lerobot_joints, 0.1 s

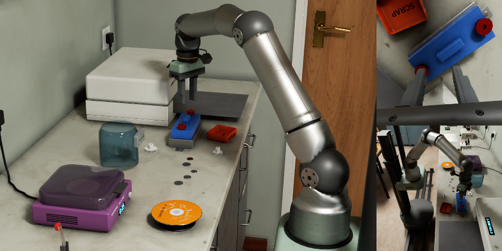R joints 36 36 -16 71 10 75 -20, 461 -433 125, 0 0 -100, 53 84 0, 36. Torso joints 370. Camera 77 1369 752, 19 -91 -36, -98 -21 1
{"j1.pos": 36.1, "j2.pos": 35.6, "j3.pos": -16.2, "j4.pos": 71.2, "j5.pos": 9.8, "j6.pos": 74.7, "j7.pos": -19.7, "grip.pos": 33, "t1.pos": 370.0}

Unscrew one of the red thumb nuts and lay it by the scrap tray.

{"j1.pos": 33.6, "j2.pos": 37.4, "j3.pos": -21.8, "j4.pos": 69.9, "j5.pos": 13.6, "j6.pos": 75.3, "j7.pos": 5.0, "grip.pos": 33, "t1.pos": 370.0}
